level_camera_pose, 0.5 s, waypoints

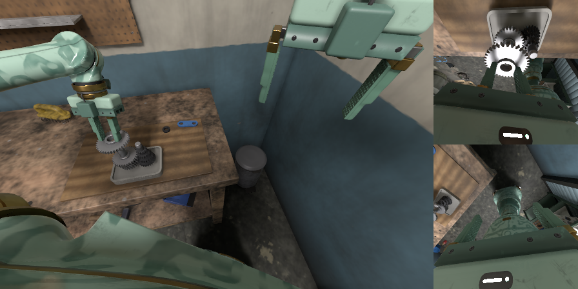R 131 143 195, 0 100 0, 95 0 -31, 110. L -317 354 310, -2 94 -34, 100 0 -5, 37. Base. Camera 542, 0 78 62, 100 0 0
R533536299500600500595500469110 L421588327498594466600500495037 B500500500

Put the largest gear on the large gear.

L421596327498594466600500495022
